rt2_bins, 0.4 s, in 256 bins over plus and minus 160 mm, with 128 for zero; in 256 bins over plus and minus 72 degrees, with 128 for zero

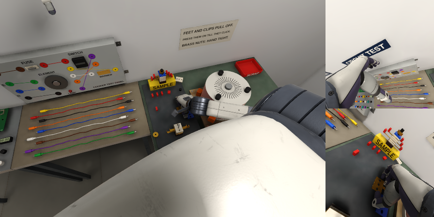R 390 -348 788, 0 0 -100, 97 -24 0, 25, tips 16 19 106, 16 75 107, 6 43 74, -10 40 66, -22 39 60. L 624 -35 1322, 0 0 -100, -100 0 0, 96, tips 15 12 123, 21 -106 124, 4 -106 125, -13 -107 122, -28 -104 102. Base. Head -34 60. Camera 105 -37 1523, 41 -28 -87, -56 -83 0

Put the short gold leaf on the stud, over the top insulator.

0 128 128 125 128 128 128 205 128 132 128 128 124 128 128 128 128 128 128 128 128 128 128 128 128 128 128 128 128 0 128 128 128 128 128 128 128 128 128 128 128 128 128 128 128 128 128 128 128 128
